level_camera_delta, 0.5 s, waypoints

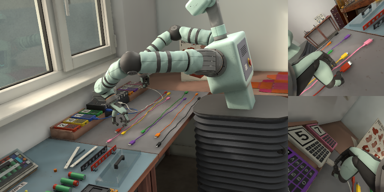R -36 537 1864, -5 100 3, 45 0 89, 0, tips 11 34 91, 16 44 93, 5 38 54. L -154 559 1333, -8 99 -15, -90 -1 44, 10, tips 15 -24 90, 14 -56 92, 5 -36 62. Base. Camera 573, -2 30 95, 100 8 0

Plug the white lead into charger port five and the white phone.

R500501499500499500500t504496499i500503498m500498505 L498501500500500500499t500501500i500500500m500500500 B500500500
